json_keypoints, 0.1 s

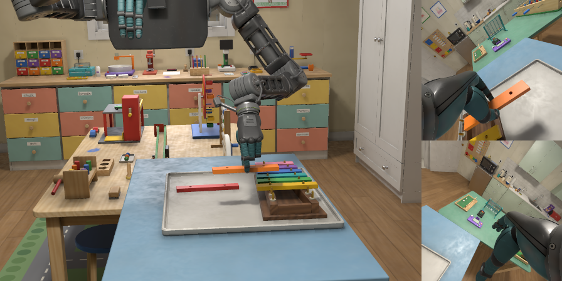R 625 -28 498, 0 0 -100, 100 0 0, 96, tips 15 -12 123, 21 106 124, 4 106 125, -13 107 122. L 518 235 133, 0 0 -100, -100 -2 0, 11, tips 15 -28 124, 15 -64 126, 7 -45 63, -10 -42 56. Camera 1924 67 555, -97 5 -24, 6 100 -2
{"right": {"points": [625.0, -27.7, 617.6, 567.0, -27.6, 497.6, 683.0, -27.6, 497.6], "thumb": [14.9, -12.0, 123.1], "index": [21.1, 105.6, 124.2], "middle": [3.9, 106.3, 125.3], "ring": [-12.6, 106.7, 121.6]}, "left": {"points": [517.8, 234.8, 252.5, 502.2, 234.8, 132.5, 533.6, 235.3, 132.5], "thumb": [15.5, -27.9, 124.2], "index": [15.0, -63.9, 125.7], "middle": [6.8, -44.7, 62.8], "ring": [-9.8, -42.3, 55.6]}}

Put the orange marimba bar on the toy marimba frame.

{"right": {"points": [625.0, -27.7, 617.6, 567.0, -27.7, 497.6, 683.0, -27.7, 497.6]}, "left": {"points": [522.3, 285.4, 253.6, 512.5, 285.3, 133.6, 532.5, 285.5, 133.6], "thumb": [16.7, -40.0, 121.1], "index": [16.9, -52.3, 122.4], "middle": [6.7, -44.8, 62.7], "ring": [-9.8, -41.9, 56.4]}}
